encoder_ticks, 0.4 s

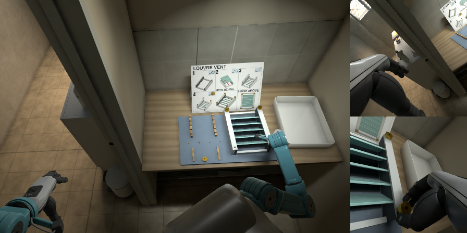R joints -32 28 65 123 23 -92 50, 161 -645 95, 0 0 -100, 10 -100 0, 26, tips 15 26 124, 21 67 126, 4 67 125. L joints 125 37 -47 81 96 -115 19, 435 217 578, 0 0 -100, -82 57 0, 96, tips 15 12 123, 21 -106 124, 4 -106 125. Torso joints 295. Base. Camera 73 108 1216, 43 -38 -82, -71 -70 -4
1684,2364,2785,3451,2312,997,2617,26,15,26,124,21,67,126,4,67,125,3472,2467,1513,2965,3135,740,2259,96,15,12,123,21,-106,124,4,-106,125,295,0,0,2048

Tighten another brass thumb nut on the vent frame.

1520,2370,2893,3317,2799,1288,1970,28,15,25,125,21,69,126,4,67,125,3472,2467,1513,2965,3135,740,2259,96,15,12,123,21,-106,124,4,-106,125,295,0,0,2048
